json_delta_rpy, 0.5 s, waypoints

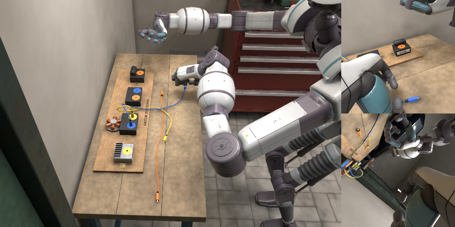R 811 -286 233, 68 69 25, -71 70 1, 11, tips 24 36 133, 26 81 135, 9 54 93. L 609 -170 50, 2 -36 -93, -100 3 -3, 11, tips 24 -36 133, 26 -81 135, 9 -55 93. Base. Camera 657 1020 972, 1 -73 -68, -100 -3 1

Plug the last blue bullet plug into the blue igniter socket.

{"right": {"position": {"x": 0.0, "y": 0.1, "z": 0.0}, "thumb": {"thumb_x": -0.4, "thumb_y": 0.0, "thumb_z": 0.2}, "index": {"index_x": -0.5, "index_y": 0.7, "index_z": 0.1}, "middle": {"middle_x": 0.0, "middle_y": 0.0, "middle_z": 0.2}}, "left": {"position": {"x": 0.9, "y": -34.3, "z": -47.6}, "rotation": {"roll": 0.1, "pitch": -0.1, "yaw": -6.7}, "thumb": {"thumb_x": -0.4, "thumb_y": 0.5, "thumb_z": 0.0}, "index": {"index_x": 0.2, "index_y": -0.5, "index_z": -0.4}, "middle": {"middle_x": 0.0, "middle_y": 0.6, "middle_z": -0.6}}}
